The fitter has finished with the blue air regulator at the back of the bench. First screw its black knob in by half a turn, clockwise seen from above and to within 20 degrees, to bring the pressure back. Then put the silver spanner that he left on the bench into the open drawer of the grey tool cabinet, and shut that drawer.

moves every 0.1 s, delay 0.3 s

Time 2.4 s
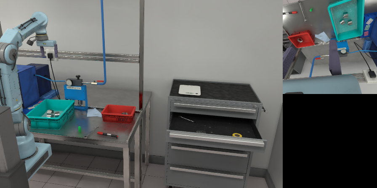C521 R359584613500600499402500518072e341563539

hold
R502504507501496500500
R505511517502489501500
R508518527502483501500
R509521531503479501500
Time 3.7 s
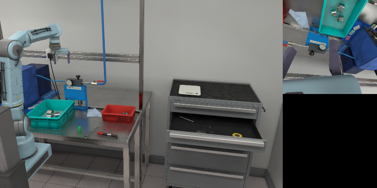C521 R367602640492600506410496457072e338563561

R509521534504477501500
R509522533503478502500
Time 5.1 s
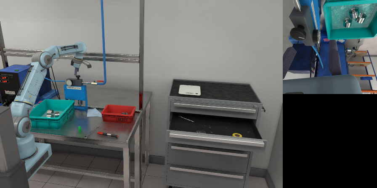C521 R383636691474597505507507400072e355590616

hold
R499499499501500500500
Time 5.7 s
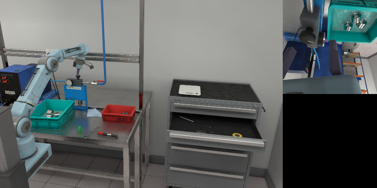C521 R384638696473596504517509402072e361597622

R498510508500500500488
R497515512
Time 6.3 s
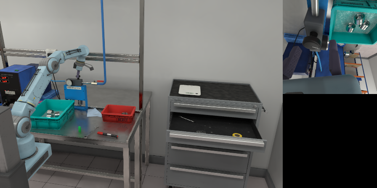C521 R383643700473596504517509402057e361600624

R499501503500500500464
hold
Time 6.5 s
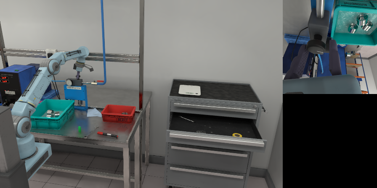C521 R382645703473596504517509402040e362603626

hold
R500501501500504500500
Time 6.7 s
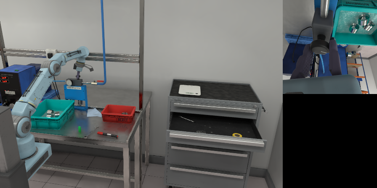C521 R382645704473596504517509402033e362605628

R499500501499511500500
R497500501499521500500
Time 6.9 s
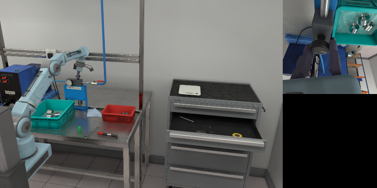C521 R382645704473596504517509402033e362605628

R496500501498531500500
R495500502498538500500
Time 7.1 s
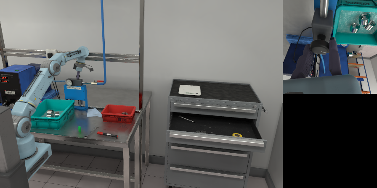C521 R382645704473596505513509401033e362605628

R495500503497540501500
R496500503497541501500e478491496
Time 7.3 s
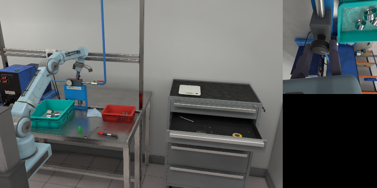C521 R381645704474596509495508400033e360602626

R496499504497541502500e476494498
R496499504497542502500
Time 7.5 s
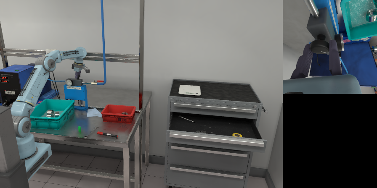C521 R380645705478596515466507406033e356598624

R497499504498542503500
R498499505499541504500
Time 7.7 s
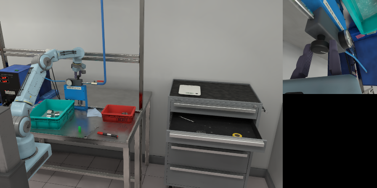C521 R379645705482596520440506420033e351595623

R498498505499542504500
R499498505499542504500
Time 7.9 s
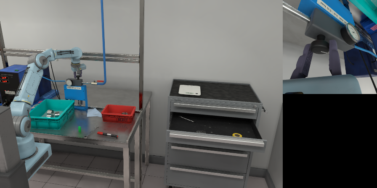C521 R378645706489597523418504443033e346594623

R499498505500541505500e482509508
R500498505501541505500e483511510
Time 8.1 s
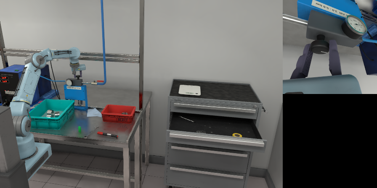C521 R378645708495596526404503471033e342594623

R501498504501541505500e486512510
R501498504502541505500e489514511
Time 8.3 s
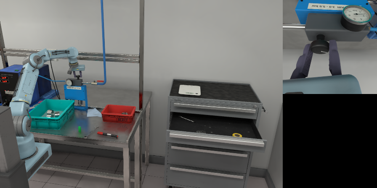C521 R378645709502597526400501501033e338595624

R502498503503542504500
R502499503503542504500
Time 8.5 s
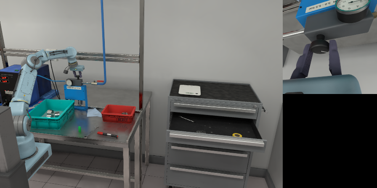C521 R379645710508597525405500532033e333598627

R502499502504541504500
R502499502504540504500
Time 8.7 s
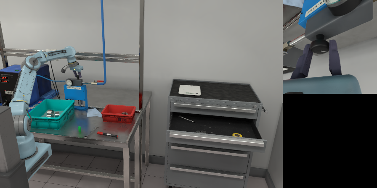C521 R380645711514596522419498559033e331601629

R502499501504536503500
R500499501504528502500
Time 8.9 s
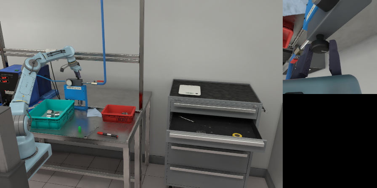C521 R381645712520596518441497581033e329605632

R499499501504520502500
R498499501503512502500
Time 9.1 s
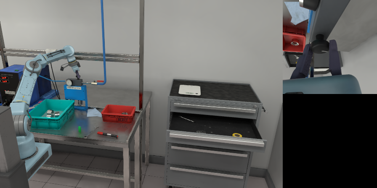C521 R382645712523596513467495594033e330609635

hold
hold
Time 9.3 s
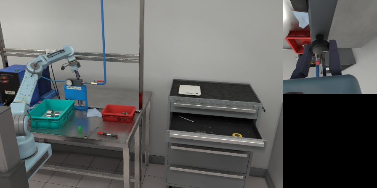C521 R383645712526596510484494599033e331612637

R499500500500500500500
hold
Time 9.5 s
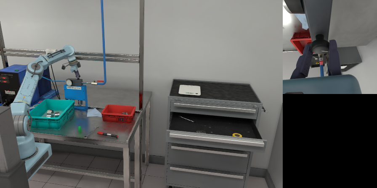C521 R383645712526596509491494599033e332613638

hold
hold
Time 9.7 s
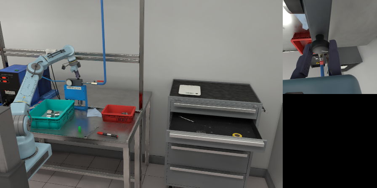C521 R383645712526596509491493599033e332613638

R500500500500500500500
hold
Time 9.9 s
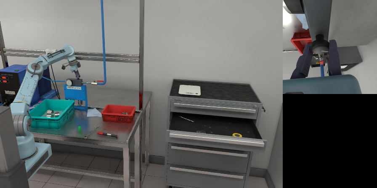C521 R383645712526596509491493599033e332613638

hold
hold
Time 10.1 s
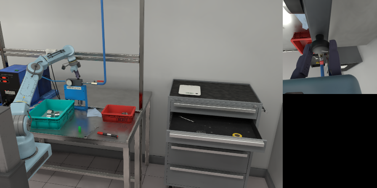C521 R383645712526596509491493599033e331613638

hold
hold
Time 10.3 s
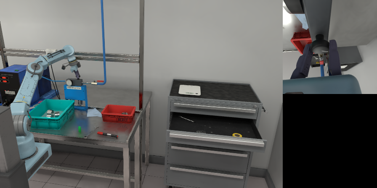C521 R383645712527596509491493599033e331613638

hold
hold
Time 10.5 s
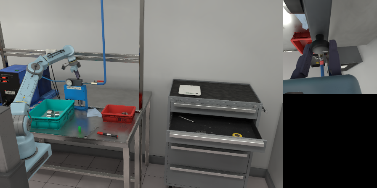C521 R383645712527596509491493599033e331613638

hold
R500500500500500500511
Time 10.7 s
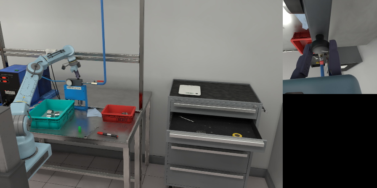C521 R383645712527596509491493599033e332613638

hold
hold
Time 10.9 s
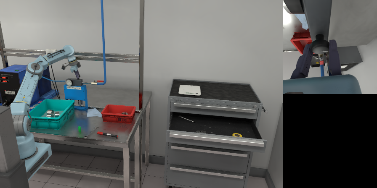C521 R383645712526596509491493599033e331613638

hold
R500494500501501501505
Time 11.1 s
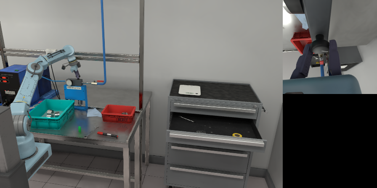C521 R383645712526596509491493599037e331613638

R499483499502501502500
R502478491501498501500
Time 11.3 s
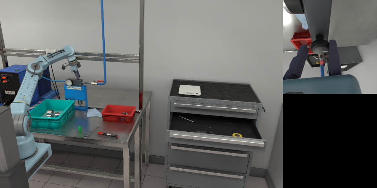C521 R383645712526596509491493599044e331613638

R507482478499493501500
R510491466497490502500
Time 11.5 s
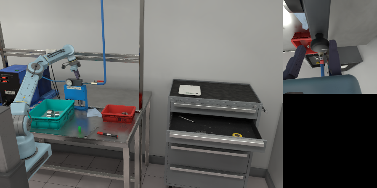C521 R383643712526596510492492599049e332613638

R513500459497487502500
R513506455497485502500
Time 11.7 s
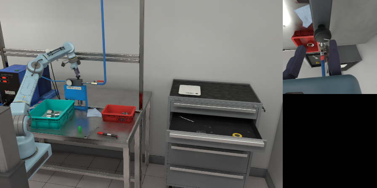C521 R384638710525596511489492599049e333610636

R514510452496485502500e490471473
R515514453496485502500e496475475
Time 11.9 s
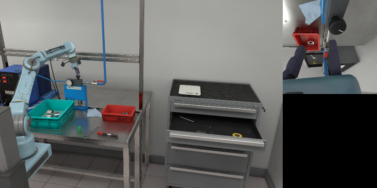C521 R386637701522597511481494598049e330604632

R516518454496484502500e502477475
R516520454496484502500
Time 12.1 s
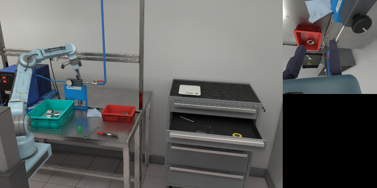C521 R389638691519597511469495595049e327596625

R516523455496484502500
R516524457496484502500
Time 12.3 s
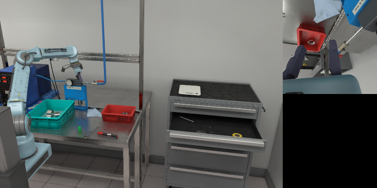C521 R392642681516598511458497591049e325591619

R516524456496484502500
R516524457496485502500
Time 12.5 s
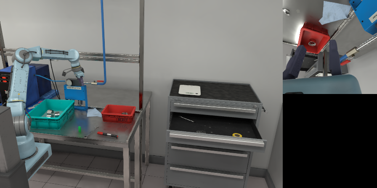C521 R395647670513599510447498585049e327586614

R516524457496485502500
R516524457496484502497e517493489
